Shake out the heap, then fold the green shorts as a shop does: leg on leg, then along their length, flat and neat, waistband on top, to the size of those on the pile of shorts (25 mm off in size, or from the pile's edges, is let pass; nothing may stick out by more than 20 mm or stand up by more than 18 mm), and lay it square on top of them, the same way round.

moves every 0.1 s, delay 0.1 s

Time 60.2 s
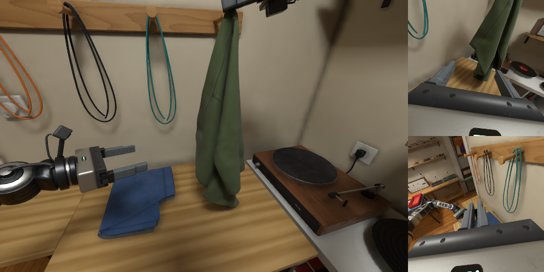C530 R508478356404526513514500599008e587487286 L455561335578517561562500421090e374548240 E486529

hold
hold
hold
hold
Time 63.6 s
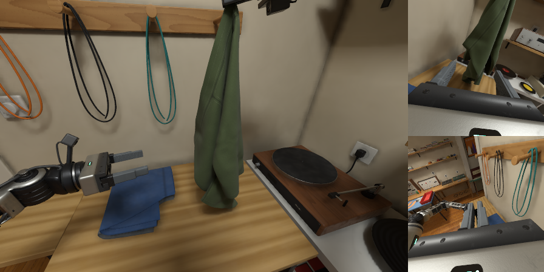C530 R508476349403523501501501600008e588489286 L458564333589504544545487411087e378560243 E486529

R499497488500493502500 L505504498499509491500e509512509
R499497488500493501500 L505504497498509491497
R499498488500493501500 L505505497498510491500
R499498488499492502500 L505505497498510491500
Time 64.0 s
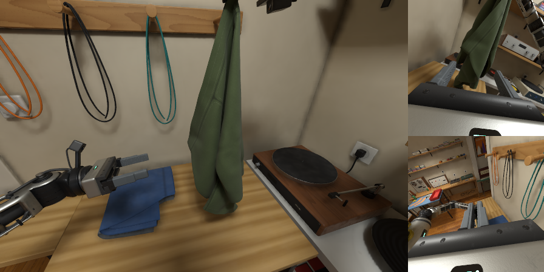C530 R507475344403521491491501600008e589490287 L461566332595493532530480407087e382566247 E486529

R499498488499492502500 L505505498498509491500
R499497488500493502500 L505505498498509491500
R499497487500493502500 L504505497498509490500
R500498488499493502500 L504504497498510491500
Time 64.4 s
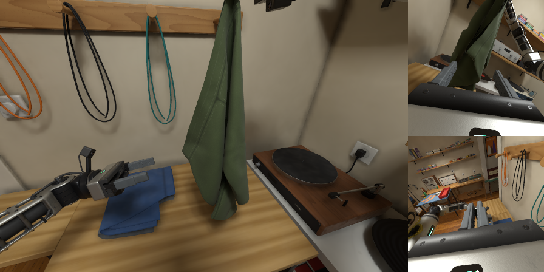C530 R507475339404518480479501598008e588491289 L463568331596480518513474404084e388572252 E486529

R500498489499493502500 L504505498498510491500
R499498488500493502500 L504505498499509491500
R499498488500493502500 L504505497499509491500
R499498487500493502500 L504504497498509491497
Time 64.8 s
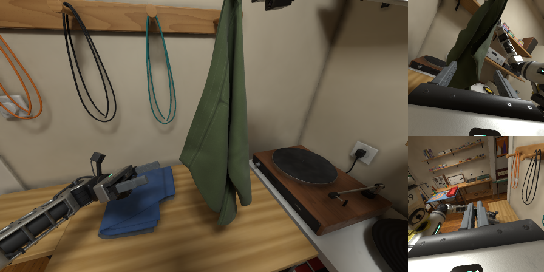C530 R506474334406515469469501595008e588491290 L464570330594467505495471404084e395576257 E486529

R500497488500493502500 L504505498498510491500
R500497488500493501500 L503505498498510491500
R500497489499493501500 L503504498498509491500
R499498489499493502500 L503504498498509491500
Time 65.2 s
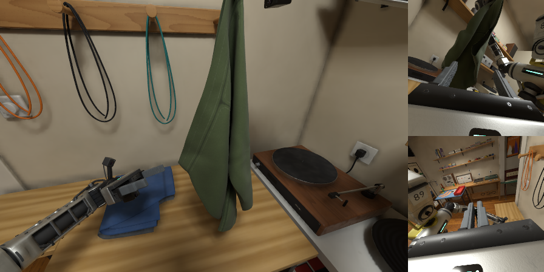C530 R506473328409513460460501591008e587492291 L465573329589454493477470407081e404579263 E486529

R500498490500495502500 L503504498499508493500
R500499493500496501500 L502503499499505495500
L501501499499502497500
L500500499500501499500
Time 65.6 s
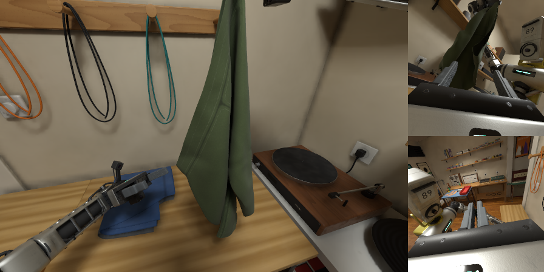C530 R506473325412511453453500588008e587492291 L466574328583446486466471411081e412580268 E486529

hold
hold
hold
R500499499
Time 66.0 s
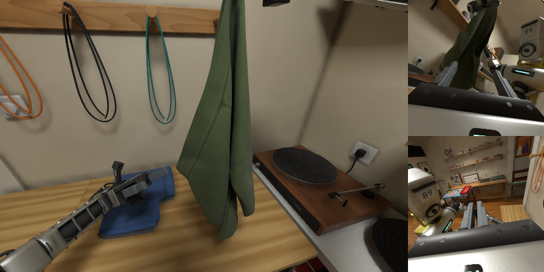C530 R506473325412511453453500588008e587492292 L466574328583446485465471411081e413581268 E486529

hold
hold
hold
hold
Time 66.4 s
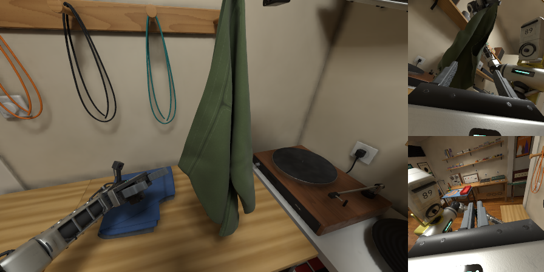C530 R506472325412511453453500588008e587492292 L466574328583446485465471411081e413581268 E486529

hold
hold
hold
hold
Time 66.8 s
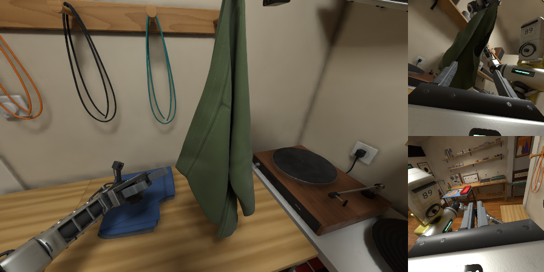C530 R506472325412511453453500588008e587492292 L466574328583446485465471411081e413581268 E486529

hold
hold
hold
hold
